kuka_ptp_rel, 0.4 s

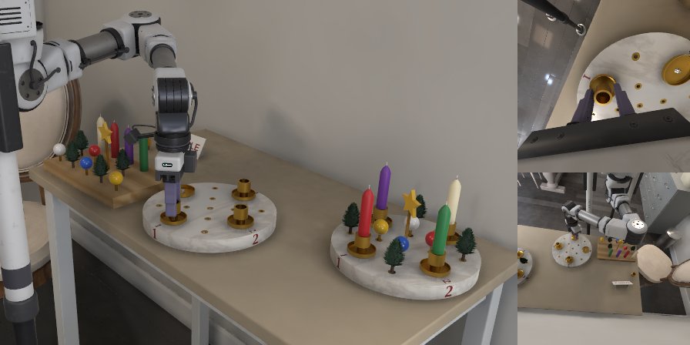R joints -9 99 94 140 88 80 106, 393 -274 63, -1 -1 -100, 83 56 -1, 36. Torso joints 611. Base. Camera -397 -1040 575, 76 54 -37, 59 -80 5

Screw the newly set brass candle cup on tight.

PTP_REL {A1 0.34, A2 1.29, A3 0.61, A4 -0.33, A5 -0.79, A6 -1.19, A7 -47.57}
